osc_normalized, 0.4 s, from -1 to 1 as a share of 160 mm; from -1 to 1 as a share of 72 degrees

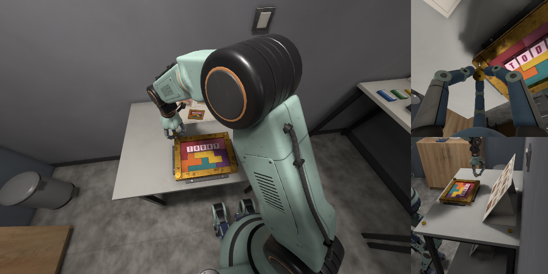R 433 296 94, 0 1 -100, -94 -34 -1, 21, tips 0 -19 146, 16 9 146, -16 10 146. Base. Camera 44 200 656, 52 -7 -85, -14 -99 0

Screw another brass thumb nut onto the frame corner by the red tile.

[0.002, -0.002, -0.050, 0.000, -0.001, 0.029, 0.91, 0.000, -0.008, 0.006, 0.007, 0.013, 0.004, -0.008, 0.003, 0.002, 0.000, 0.000, 0.000]
